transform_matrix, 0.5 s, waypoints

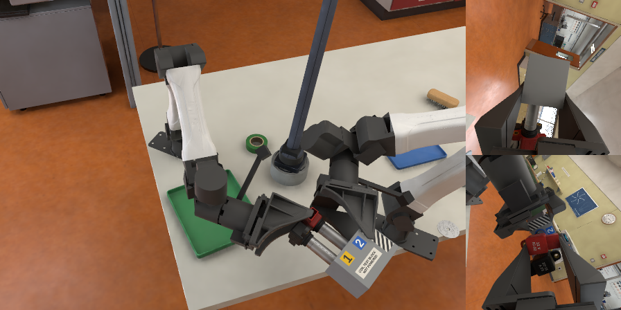R 285 125 236, -9 99 -5, 35 8 93, 52. L 274 236 219, 94 28 -16, 12 15 98, 60. Camera 765 219 895, -61 -31 -73, -46 89 1
right matrix: -0.933 0.349 -0.088 0.285 -0.066 0.076 0.995 0.125 0.354 0.934 -0.048 0.236; gripper: 0.052
left matrix: -0.303 0.124 0.945 0.274 0.947 0.149 0.284 0.236 -0.105 0.981 -0.163 0.219; gripper: 0.060

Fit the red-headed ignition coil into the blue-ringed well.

right matrix: -0.932 0.352 -0.093 0.284 -0.073 0.070 0.995 0.125 0.356 0.934 -0.039 0.238; gripper: 0.075
left matrix: -0.302 0.133 0.944 0.274 0.950 0.123 0.286 0.237 -0.078 0.983 -0.164 0.218; gripper: 0.050
